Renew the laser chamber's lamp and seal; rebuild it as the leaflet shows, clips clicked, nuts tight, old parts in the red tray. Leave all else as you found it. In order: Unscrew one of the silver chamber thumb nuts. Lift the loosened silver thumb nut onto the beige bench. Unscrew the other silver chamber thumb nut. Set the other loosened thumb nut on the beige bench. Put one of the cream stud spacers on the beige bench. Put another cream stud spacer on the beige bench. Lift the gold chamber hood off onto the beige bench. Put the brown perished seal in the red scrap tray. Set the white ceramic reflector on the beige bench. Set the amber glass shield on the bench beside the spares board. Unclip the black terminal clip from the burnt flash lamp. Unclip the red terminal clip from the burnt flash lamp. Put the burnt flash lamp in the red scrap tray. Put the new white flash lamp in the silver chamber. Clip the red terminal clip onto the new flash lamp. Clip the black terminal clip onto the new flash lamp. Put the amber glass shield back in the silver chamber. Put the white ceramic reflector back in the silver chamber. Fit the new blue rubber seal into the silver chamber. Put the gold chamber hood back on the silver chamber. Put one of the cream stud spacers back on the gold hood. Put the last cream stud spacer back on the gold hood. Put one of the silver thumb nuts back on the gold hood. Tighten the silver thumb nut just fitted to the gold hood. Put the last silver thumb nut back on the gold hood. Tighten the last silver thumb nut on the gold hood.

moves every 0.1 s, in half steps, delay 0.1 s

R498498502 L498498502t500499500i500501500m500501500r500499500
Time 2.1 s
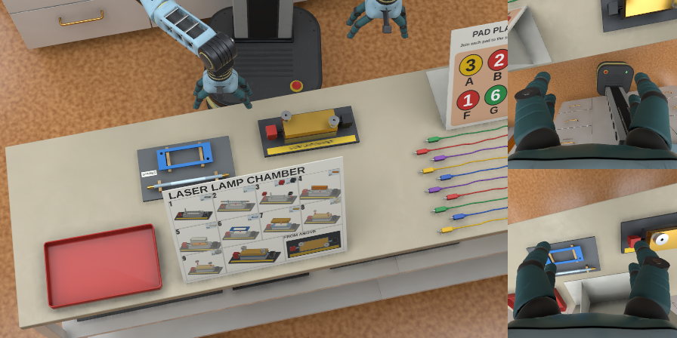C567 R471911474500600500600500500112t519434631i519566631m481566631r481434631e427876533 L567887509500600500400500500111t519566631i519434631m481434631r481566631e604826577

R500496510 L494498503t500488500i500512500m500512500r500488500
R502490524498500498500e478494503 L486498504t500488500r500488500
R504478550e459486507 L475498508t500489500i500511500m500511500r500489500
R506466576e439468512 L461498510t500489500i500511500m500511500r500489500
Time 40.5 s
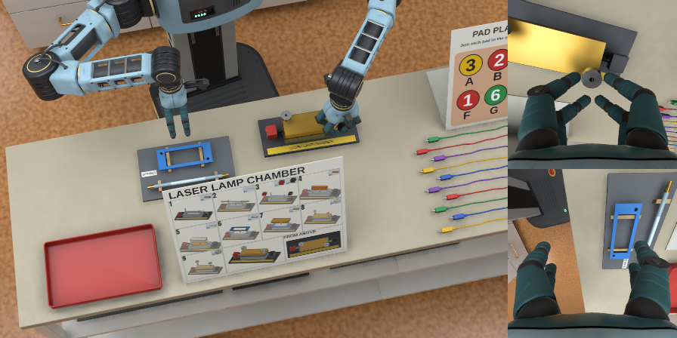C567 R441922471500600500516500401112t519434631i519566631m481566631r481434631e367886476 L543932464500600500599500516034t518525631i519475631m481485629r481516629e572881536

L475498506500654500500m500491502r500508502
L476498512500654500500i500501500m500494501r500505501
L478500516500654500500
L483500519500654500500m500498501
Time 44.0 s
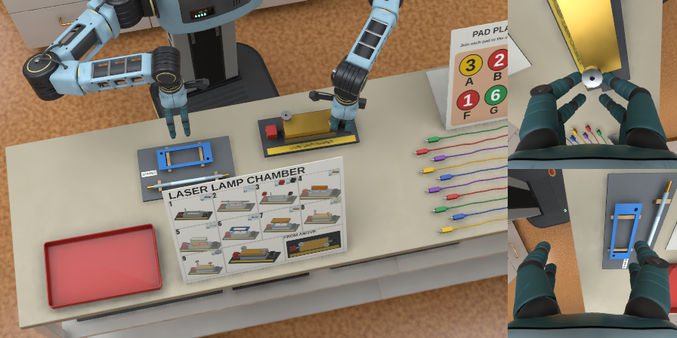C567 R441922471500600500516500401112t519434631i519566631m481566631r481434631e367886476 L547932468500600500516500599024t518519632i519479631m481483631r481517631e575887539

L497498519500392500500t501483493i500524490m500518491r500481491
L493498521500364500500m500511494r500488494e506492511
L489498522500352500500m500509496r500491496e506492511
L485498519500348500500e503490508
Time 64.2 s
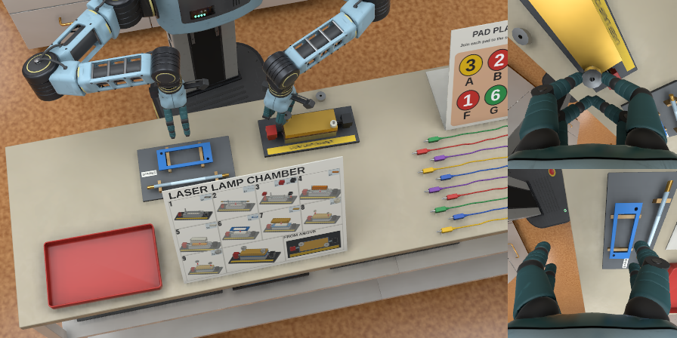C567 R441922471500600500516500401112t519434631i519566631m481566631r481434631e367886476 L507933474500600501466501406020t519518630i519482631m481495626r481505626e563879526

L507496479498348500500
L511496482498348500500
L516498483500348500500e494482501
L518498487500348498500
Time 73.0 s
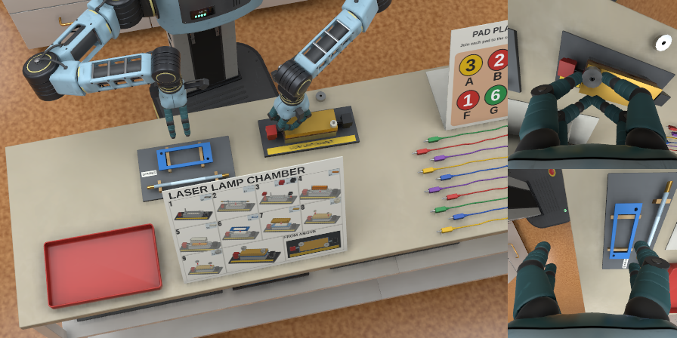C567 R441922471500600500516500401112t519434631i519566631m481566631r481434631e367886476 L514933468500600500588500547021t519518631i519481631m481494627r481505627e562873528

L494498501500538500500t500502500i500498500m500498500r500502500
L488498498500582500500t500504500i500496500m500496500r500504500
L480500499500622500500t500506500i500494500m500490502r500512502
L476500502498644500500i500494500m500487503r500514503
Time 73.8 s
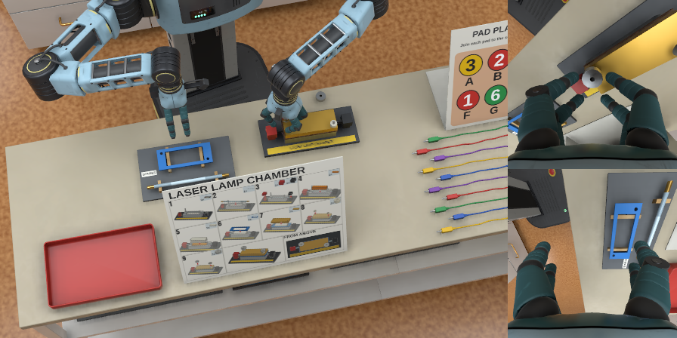C567 R441922471500600500516500401112t519434631i519566631m481566631r481434631e367886476 L509933469500600500587500450035t519526631i519474631m481478630r481522630e561876525

L490500524500654500500
L494500525500654500500
L500500526500654500500
L504500526500654500500
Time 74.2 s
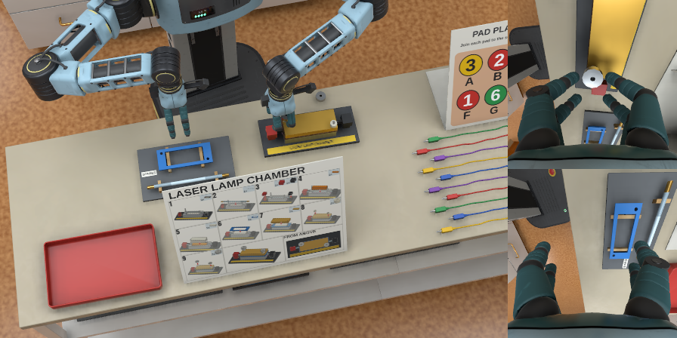C567 R441922471500600500516500401112t519434631i519566631m481566631r481434631e367886476 L507933472500600500506500400035t519525631i519474631m481475631r481525631e562878526

L510498525500654500500
L514500522500654500500e519510515
L519498519500654500500
L521500515500654500500
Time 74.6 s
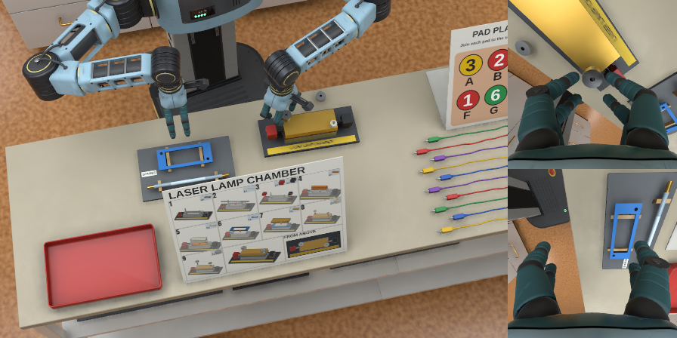C567 R441922471500600500516500401112t519434631i519566631m481566631r481434631e367886476 L508932475500600500435500424035t519525631i519474631m481475631r481525631e564880527

L524500510500654500500
L525500504500654500500
L524498498500654500500
L523498494500654500500
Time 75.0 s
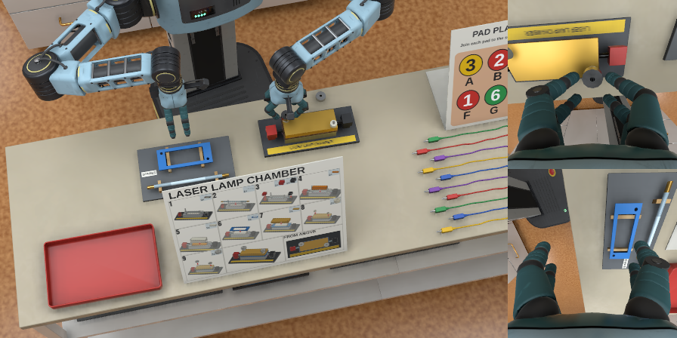C567 R441922471500600500516500401112t519434631i519566631m481566631r481434631e367886476 L512933477500600500400500501035t519525631i519474631m481475631r481525631e567882530

L520500489500654500500e502506502
L518500485500654500500
L513500482500654500500
L509498480500654500500
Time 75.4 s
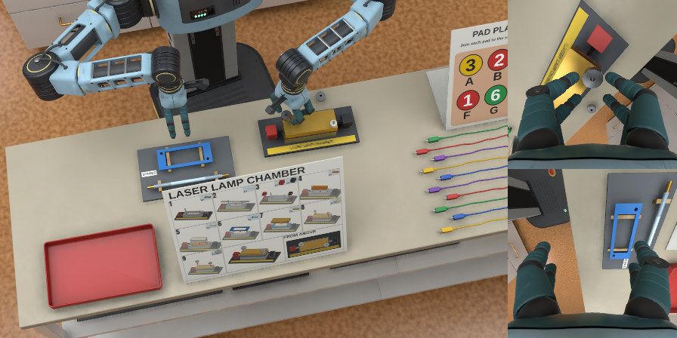C567 R441922471500600500516500401112t519434631i519566631m481566631r481434631e367886476 L515933475500600500437500578035t519525631i519474631m481475631r481525631e568884530

L503498479500654500500
L498498478500654500500
L495500483500628500500
L496500488500582500500
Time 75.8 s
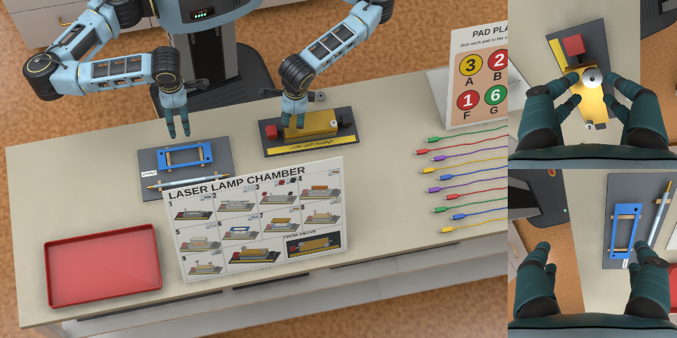C567 R441922471500600500516500401112t519434631i519566631m481566631r481434631e367886476 L516932472500600500519500598035t519525631i519474631m481475631r481525631e567886528

hold
hold
hold
hold
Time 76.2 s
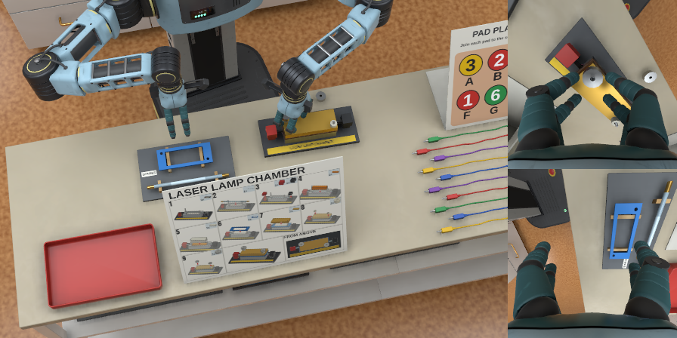C567 R441922471500600500516500401112t519434631i519566631m481566631r481434631e367886476 L515933470500600501553500585035t519525631i519474631m481475631r481525631e565887527

L500500502498498500500t500495500i500506500m500505500r500495500
Lt500490500
L501498504498494500500t500495500i500506500r500495500
L501498504500492500500t499500500i500506500m500504500r500495500
L501498504500482500500i500501500m500504500r500495500
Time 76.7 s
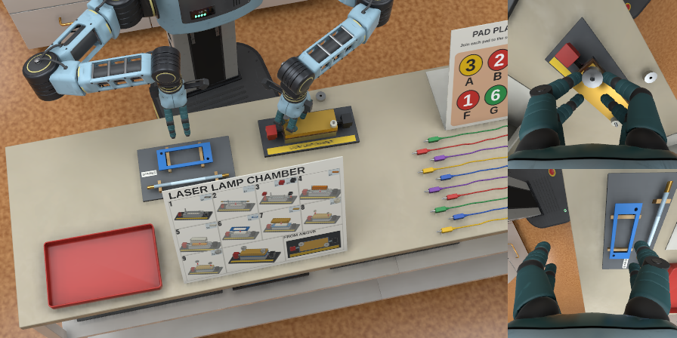C567 R441922471500600500516500401112t519434631i519566631m481566631r481434631e367886476 L516933470500600500552500585024t519520631i519479632m481480631r481520631e566887527

L501500506500468500500t500496499i500506498m500503499r500497499
L504500514500430500500t500489497i500514495m500511496r500489496e508492509
L505498519500392500500t500483494i500522490m500519491r500481491
L502498524500364500500t500482493i500525489m500519491r500481491
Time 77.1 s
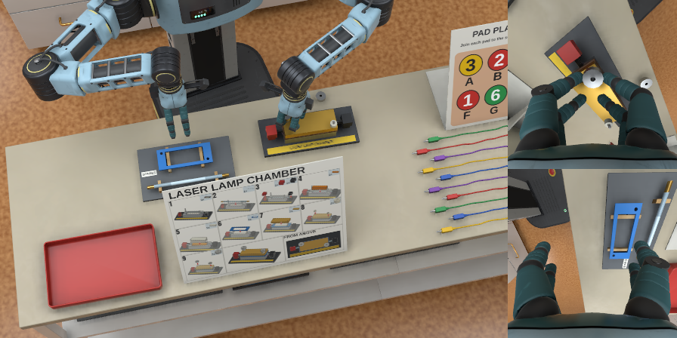C567 R441922471500600500516500401112t519434631i519566631m481566631r481434631e367886476 L516933471500600500536500593023t518520631i519481631m481485630r481514630e566886528

L498498525500352500500t500482493i500526489m500513494
L492498526500350500500r500490495
L487498522500348500500
L483498519500348500500e498488500
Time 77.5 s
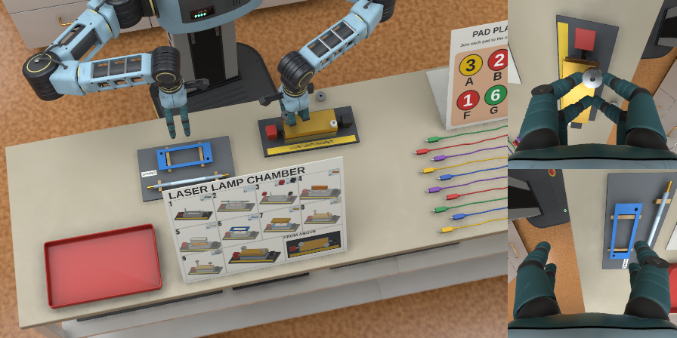C567 R441922471500600500516500401112t519434631i519566631m481566631r481434631e367886476 L516933474500600500459500591021t518519631i519481631m481494626r481505626e568885530

L480498515500348500500e496484499
L478498512500348500500e491484493
L477498506500348500500e491484493
L476498500500346500500
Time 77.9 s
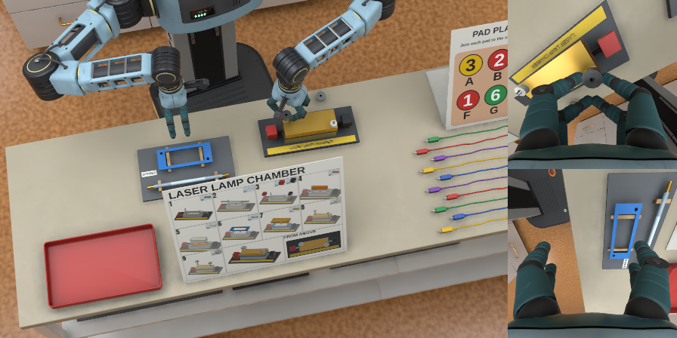C567 R441922471500600500516500401112t519434631i519566631m481566631r481434631e367886476 L513933477501600500404501528021t518518631i519481631m481494626r481505626e567883530

L477498496500346500500
L480498491498348500500
L482498487498348500500
L487498484498348500500i499526488
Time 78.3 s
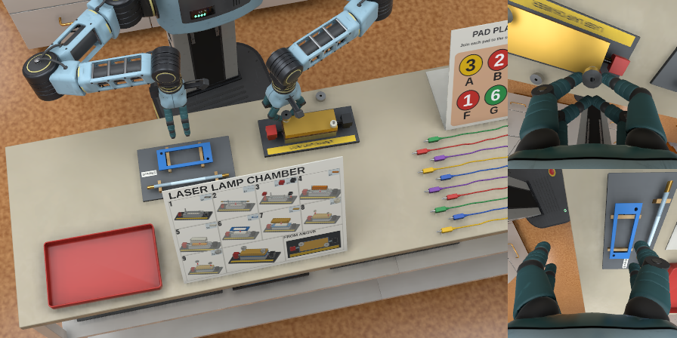C567 R441922471500600500516500401112t519434631i519566631m481566631r481434631e367886476 L509933476500600501416501445021t518518631i519481631m481494626r481506626e565881528

L491498481500348500500t501483494i499526488
L495498479500348500500i499526488e484484490
L500498478500348500500i499526488e484482490
L505498479498348500500i498526488
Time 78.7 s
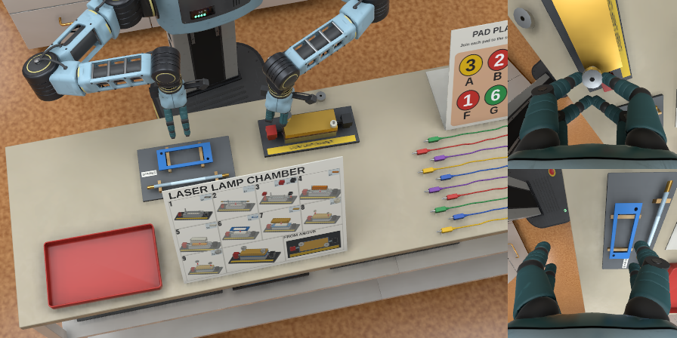C567 R441922471500600500516500401112t519434631i519566631m481566631r481434631e367886476 L507933473500600501487501401021t519518631i519481631m481494626r481506626e562879526

L511498480498348500500i498526488
L516498483498348500500i498526488
L518498487500348500500i498526488
L521498493500348500500i498526488
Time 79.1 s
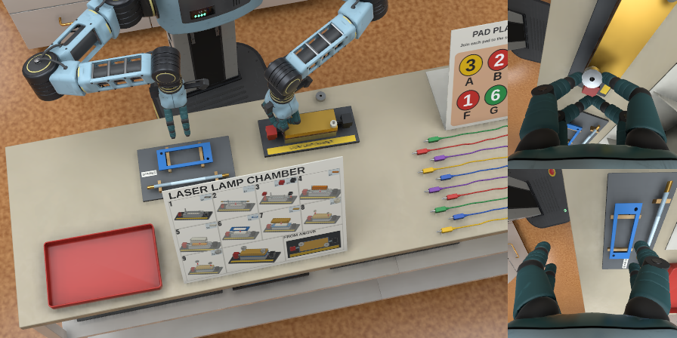C567 R441922471500600500516500401112t519434631i519566631m481566631r481434631e367885476 L508932469499600500567500426021t519518631i519481631m481494626r481506626e561876525

L524498496500348500500i498526488
L525498502500348500500i498526488e504480512
L523498504500356500500i498526488
L515498506500396500500i498526488
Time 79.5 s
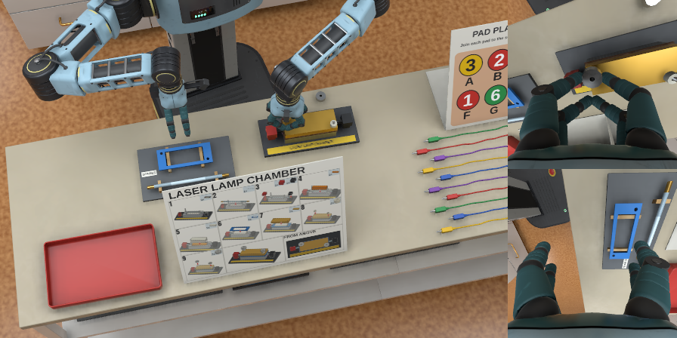C567 R441922471500600500516500401112t519434631i519566631m481566631r481434631e367886476 L512932468499600500600501503021t519518631i519481631m481494626r481505626e562874526

L509498505500442500500i498526488
Li498526488
L500498502i498526488
Li498526488
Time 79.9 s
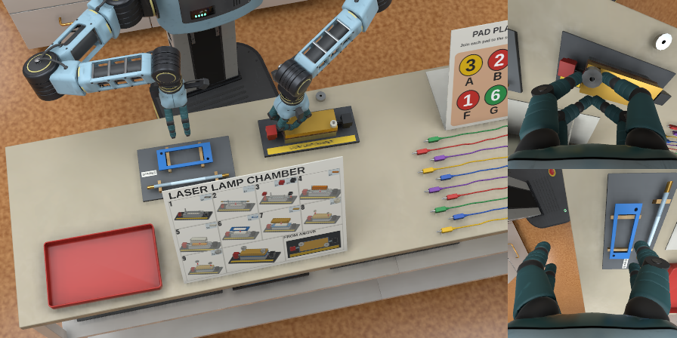C567 R441922471500600500516500401112t519434631i519566631m481566631r481434631e367886476 L514932468500600500588500547021t519518631i519481631m481494626r481506626e562872528

Li498526488
L498498502500504500500t500491497i499514495m500505498r500495498
L498498500500510500500t500501500i500501500m500499500r500499500
L494498501500538500500t500502500i500498500m500498500r500502500
L488498498500582500500t500504500i500496500m500496500r500504500
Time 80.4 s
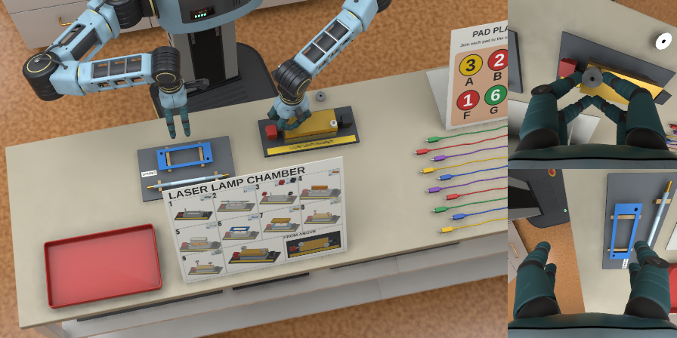C567 R441922471500600500516500401112t519434631i519566631m481566631r481434631e367886476 L513932468500600500591500542025t519520631i519479632m481492627r481507627e562872528

L480500499500622500500t500506500i500493500m500490502r500511502
L476500502500644500500m500487503r500513503
L477500508500652500500t500502500i500498499m500488503r500513503
L478498514500654500500m500491502r500509502
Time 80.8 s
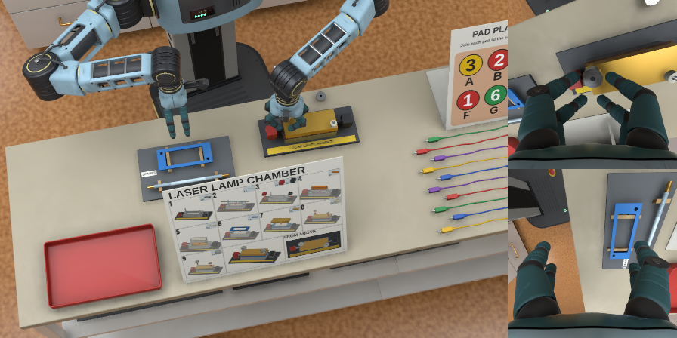C567 R441922471500600500516500401112t519434631i519566631m481566631r481434631e367886476 L510932468500600500595500470036t519526631i519474631m481481629r481519629e561875526

L481500517498654500500i500501500
L483500521500654500500m500497501r500503501e502512498
L489500522500654500500m500498501r500502501e507508503
L494498525500654500500
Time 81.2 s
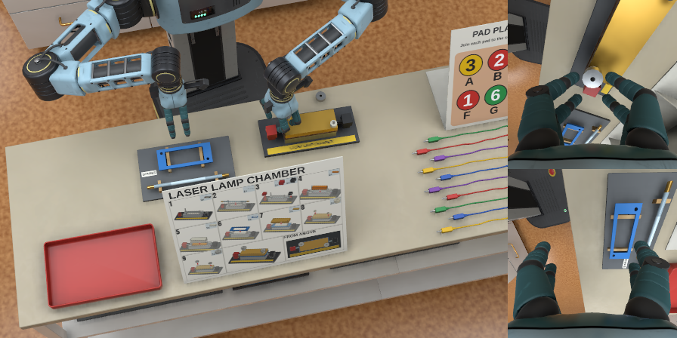C567 R441922471500600500516500401112t519434631i519566631m481566631r481434631e367886476 L507932470500600500548500412035t519525631i519474631m481476631r481524631e561877525

L500498526500654500500
L504498528500654500500
L510500525500654500500
L514500522500654500500
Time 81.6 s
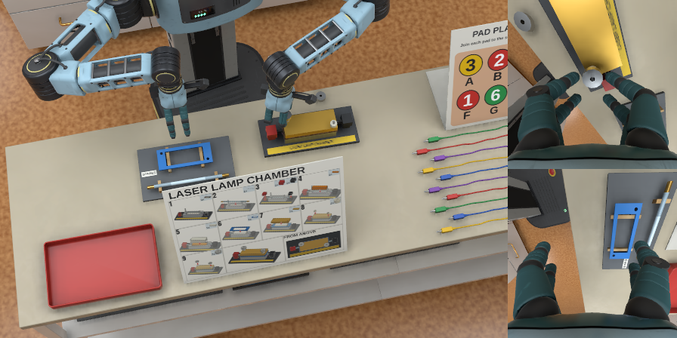C567 R441922471500600500516500401112t519434631i519566631m481566631r481434631e367885476 L507932474500600500463500407034t519525631i519475631m481475631r481525631e563879526

L519500517500654500500
L521500515500654500500
L524500510500654500500e517510516
L523500504500654500500
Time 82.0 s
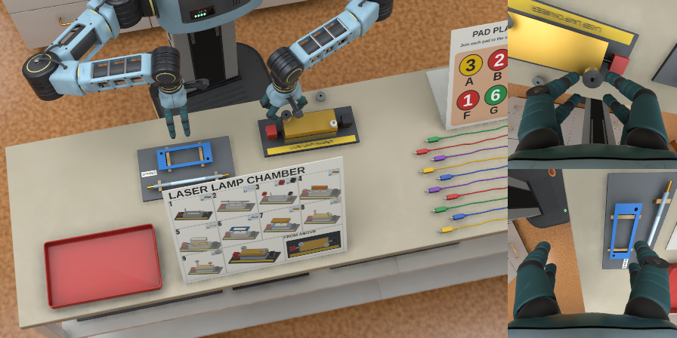C567 R441922471500600500516500401112t519434631i519566631m481566631r481434631e367886476 L510932477500600500405500469034t519525631i519475631m481475631r481525631e566882528

L524498498500652500500
L523498494500654500500
L521498491500654500500
L518500485500654500500
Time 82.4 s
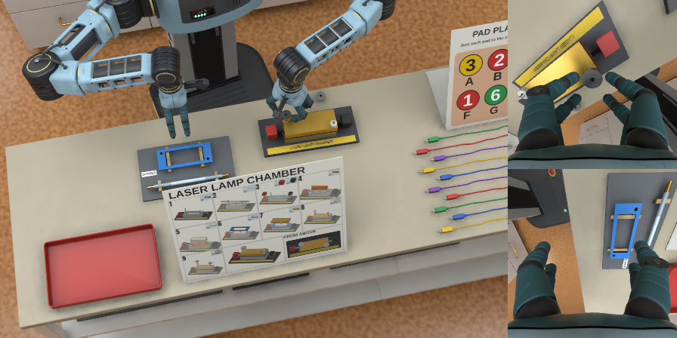C567 R441922471500600500516500401112t519434631i519566631m481566631r481434631e367886476 L514932476500600500415500553034t519525631i519475631m481475631r481525631e568883530

L513500482500654500500
L509500478500654500500e492502491
L503500479500654498500e488504486
L498498478498654500500e485500484
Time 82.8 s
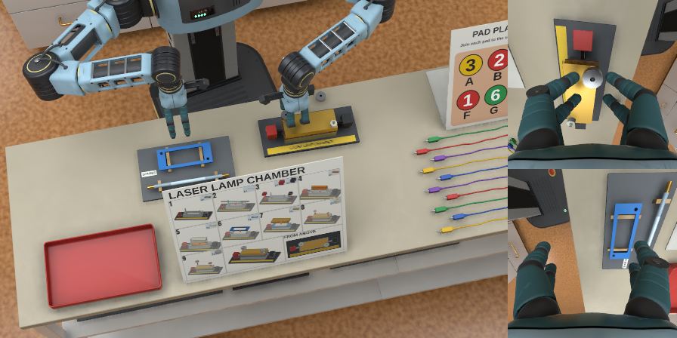C567 R441922471500600500516500401112t519434631i519566631m481566631r481434631e367886476 L516932473500600500486500599034t519525631i519475631m481475631r481525631e568886530

L495498483500628500500
L498498488500582500500
hold
hold
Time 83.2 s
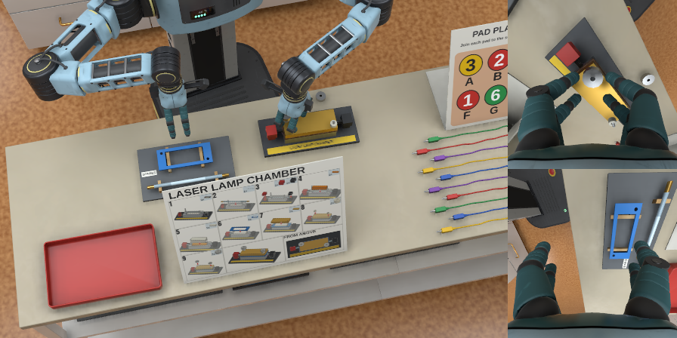C567 R441922471500600500516500401112t519434631i519566631m481566631r481434631e367886476 L516932470500600500550500586034t519525631i519475631m481475631r481525631e566886527

hold
hold
Lt499495500i500506500m500505500r500495500
L501500504498498500500
L501500504498494500500t500495500i500506500m500505500r500495500
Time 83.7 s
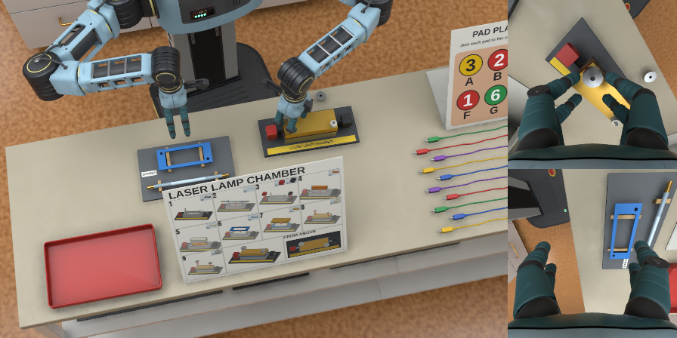C567 R441922471500600500516500401112t519434631i519566631m481566631r481434631e367886476 L516932470500600500553500585029t519523631i519477631m481477631r481523631e565886527

L501500504500490500500t500495500i500506500m500505500r500495500
L501498504500482500500t500499500i500501500m500505500r500495500
L501498506500468500500t500494498i500510497m500508498r500492498
L502498514500432500500t500488495i500519492m500515493r500485493
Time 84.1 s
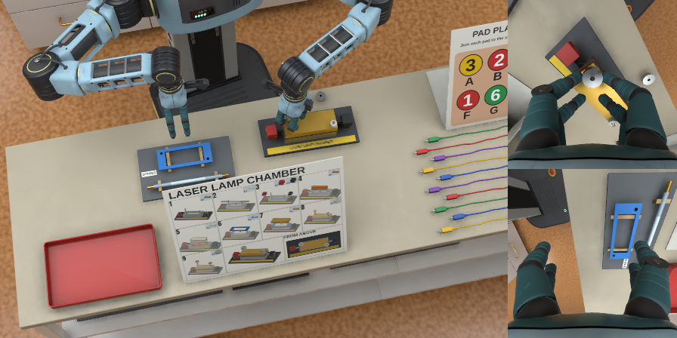C567 R441922471500600500516500401112t519434631i519566631m481566631r481434631e367886476 L516932470500600500547500588024t518520632i519480632m481483631r481517631e566886528

L503500520500394500500t500483493i500526488m500520490r500479490
L502498524500364500500r500484492
L498498525500352500500t500483494i500526489m500511495
L492498526500348500500
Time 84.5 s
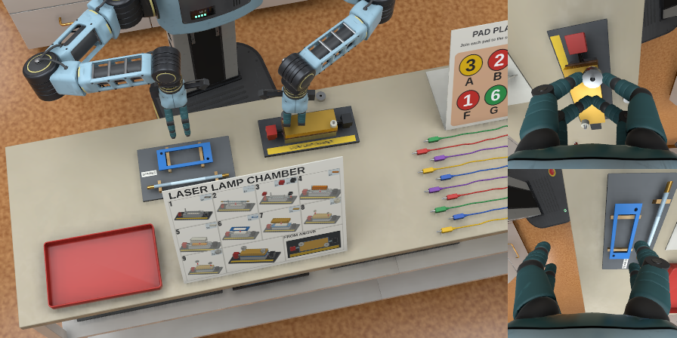C567 R441922471500600500516500401112t519434631i519566631m481566631r481434631e367886476 L516932473500600500480500598021t518519631i519481631m481494626r481505626e568885530

L487498522500348500500i500526488e503488506
L483498519500348500500e498486500
L480498515500348500500e495488497
L477498510500348500500e493486495
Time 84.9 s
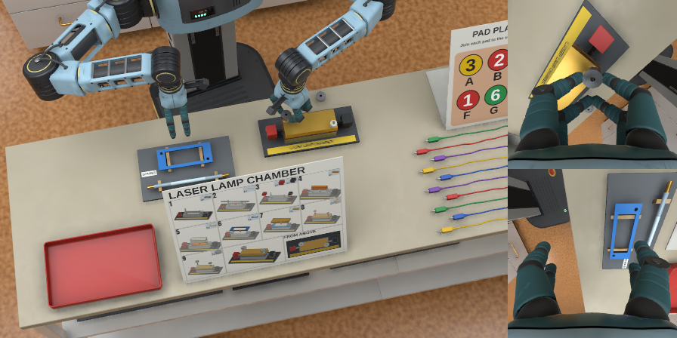C567 R441922471500600500516500401112t519434631i519566631m481566631r481434631e367886476 L514932476501600500418500557021t518519631i519481631m481494627r481505626e568884530

L477498506500348500500
L476498500500348500500
L477498496500346500500
L478498491498346500500
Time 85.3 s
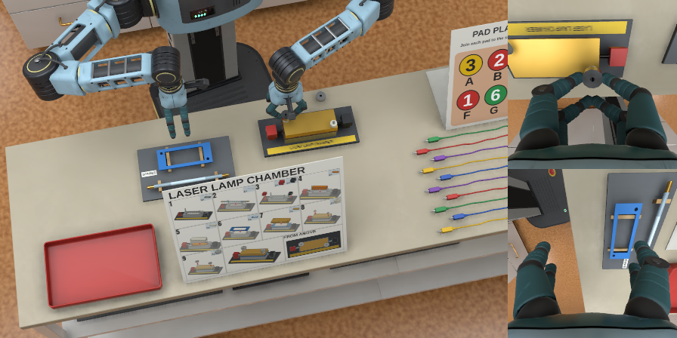C567 R441922471500600500516500401112t519434631i519566631m481566631r481434631e367886476 L510932477501600501403501475021t518519631i519481631m481494627r481505626e566882529

L482498487498348500500
L485498482498348500500
L491498479500348500500e482482487
L495498479500348500500
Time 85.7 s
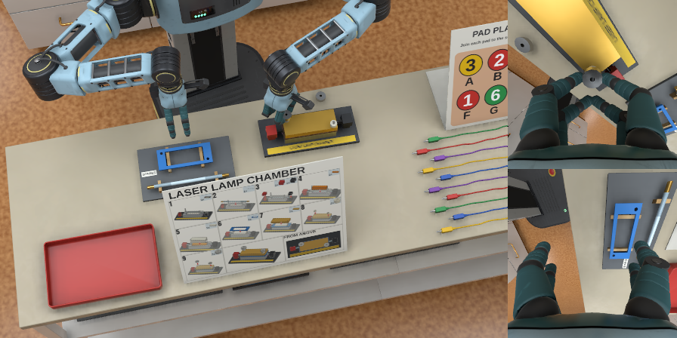C567 R441922471500600500516500401112t519434631i519566631m481566631r481434631e367886476 L507932475500600500456500410021t518518631i519481631m481494627r481505626e564880527

L500498478500348500500
L507498479498348500500
L511498480498348500500
L516498483498348500500
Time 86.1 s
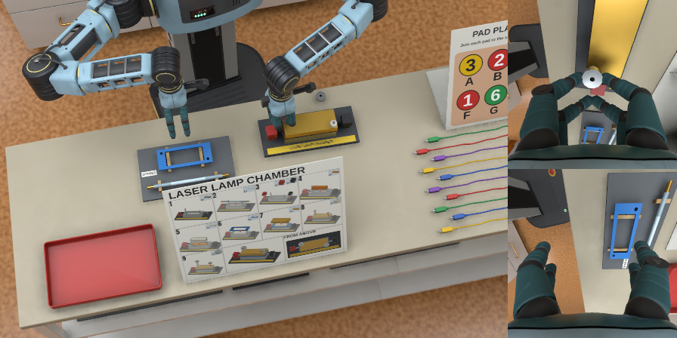C567 R441922471500600500516500401112t519434631i519566631m481566631r481434631e367885476 L507932471500600500540501409021t518518631i519481631m481494627r481505626e561877525

L518498487500348500500
L521498491500348500500e499482506
L524498496500348500500
L524498500500348500500
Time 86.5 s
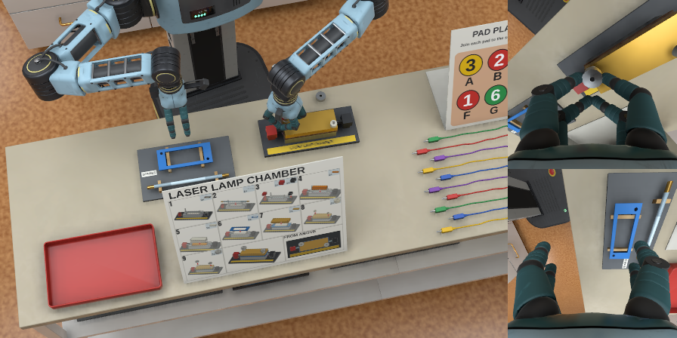C567 R441922471500600500516500401112t519434631i519566631m481566631r481434631e367885476 L510932468500600500596500471021t518519631i519481631m481494627r481505626e561876525

L523498504500356500500
L517498505500396500500
L509498505500442500500
hold
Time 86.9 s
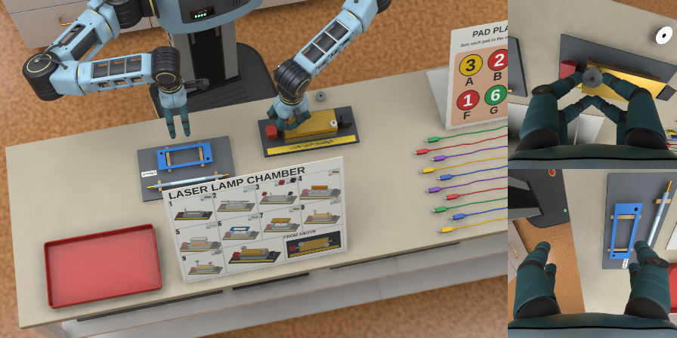C567 R441922471500600500516500401112t519434631i519566631m481566631r481434631e367886476 L514932468500600500589501545021t518519631i519481631m481494627r481505626e562873528

hold
hold
hold
L498498502500508500500t500491497i500514495m500505497r500495497
L498498500500520500500t499500500i500499500m500501500r500501500
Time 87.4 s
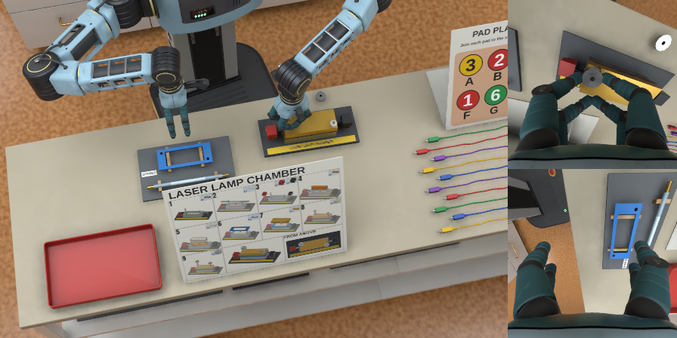C567 R441922471500600500516500401112t519434631i519566631m481566631r481434631e367886476 L514932468500600500588500548021t518519631i519481631m481494627r481505626e562873528

L492498499500558500500t500502500i500498500m500498500r500502500
L484498499500598500500t500504500i500496500m500496500r500504500
L478500502500630500500t501507500i500495500m500489502r500510502
L476500504500644500500m500487503r500513503
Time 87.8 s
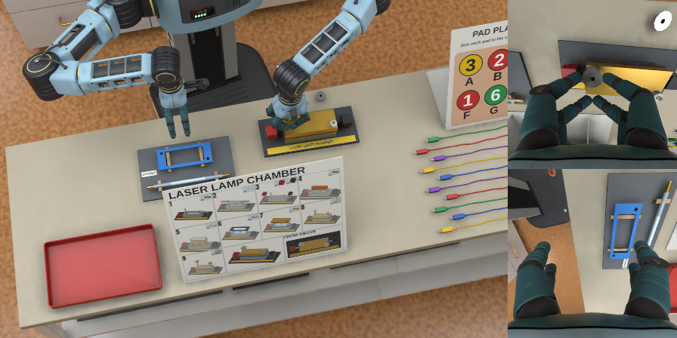C567 R441922471500600500516500401112t519434631i519566631m481566631r481434631e367886476 L512932468500600500599500514028t518522631i519478631m481491627r481509627e562874527

L479500509500648500500t500502500m500488503r500512503
L480498513500648500500i500500499m500491502r500509502e497508494
L482500517500648500500
L485500521498646500500t500499500m500496501r500504501
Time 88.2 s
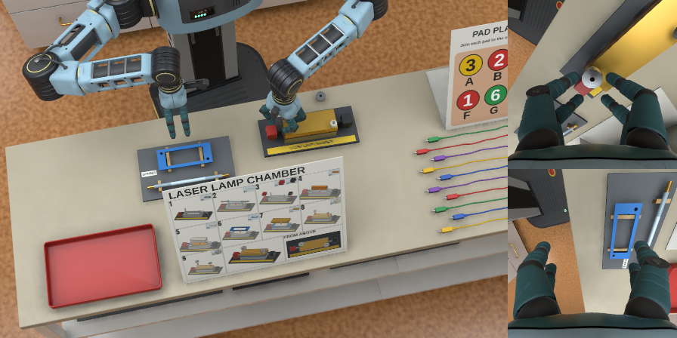C567 R441922471500600500516500401112t519434631i519566631m481566631r481434631e367886476 L508932469500600500577501436034t518526631i519475631m481478630r481522630e561876525

L490500524498646500500
L494498525500648500500
L500498526500648500500
L504498524500648500500
